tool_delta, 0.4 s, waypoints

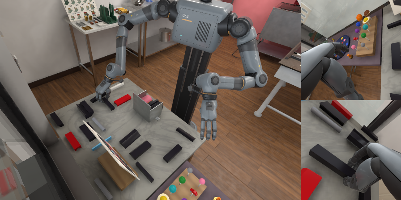R -266 827 851, 0 100 -1, -73 -1 -68, 19, tips 17 28 123, 25 64 125, 6 63 125, -13 40 61. L 297 650 512, 15 99 -6, 15 4 99, 96, tips 17 27 115, 31 -121 114, 6 -122 115, -20 -122 112. Base. Camera 854, 4 69 72, 100 -6 0

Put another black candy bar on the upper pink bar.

R509509432501499489485t504529489i499487495m500485494r500501497 L500500500t500502499i500500500r500500500
